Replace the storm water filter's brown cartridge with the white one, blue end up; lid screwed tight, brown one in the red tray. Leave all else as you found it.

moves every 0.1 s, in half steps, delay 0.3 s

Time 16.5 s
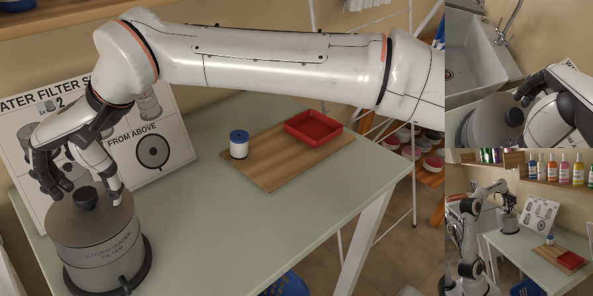C538 R440609355500600499404500527077t521513677i533614678m509609678r486557594l469555585e574552326

Rt500511500i500486500m500489500
Rt500511500i500493500m500494500
R503498499t500512499i500494499m500501499
Rt500512500i500498499
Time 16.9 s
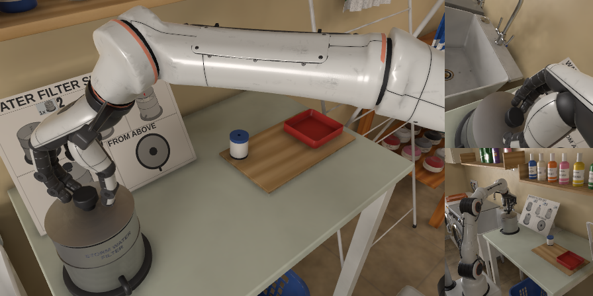C538 R440609355500600499404500527047t521526677i533597679m509593678r486557594l469555585e574552326

Rt500502500i500495499m500495499r500500499l501501499
Rt501511497i499489497m500489497r500501496l501501497
Rt502522493i498483495m500485495r500500496l501501496
Rt503526492i497483495m499485494r500500496l501501496
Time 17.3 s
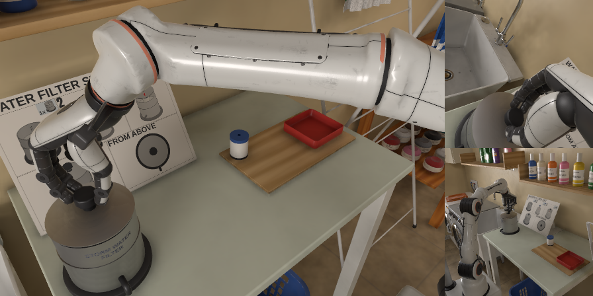C538 R440609355500600499404500527034t521537677i534593679m509593678r486557594l469555585e574552326

Rt503528492i497483495m499484494r500500496l501501496
Rr500500496l501501497
R504494500r500501496l500501497
R506490499r500501496l500501497
